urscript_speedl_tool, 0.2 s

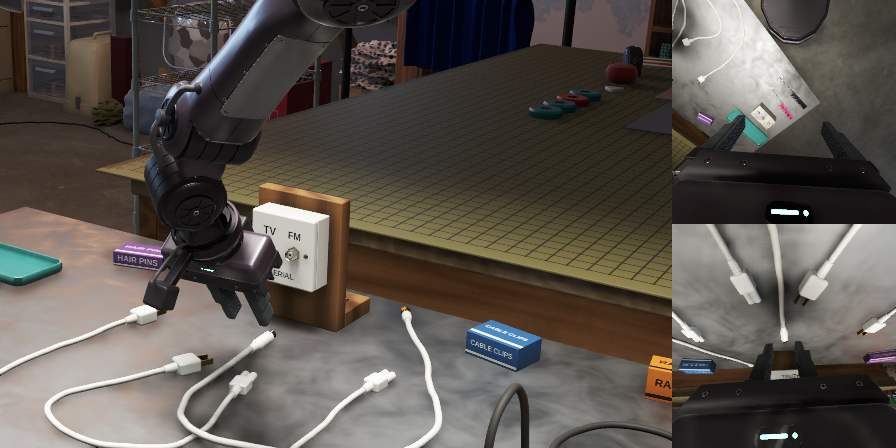R -77 451 1098, 26 81 53, -90 0 43, 30. L -570 101 1093, 0 100 0, -97 0 -24, 110. Camera 509, 1 30 95, 100 -4 0

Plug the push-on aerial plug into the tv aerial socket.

speedl(in_tool([-0.006, 0.002, 0.114, 0.00, 0.00, 0.00]), a=5) # right
rq_move(185) # right
speedl(in_tool([0.000, 0.000, 0.000, 0.00, 0.00, 0.00]), a=5) # left
rq_move(0) # left
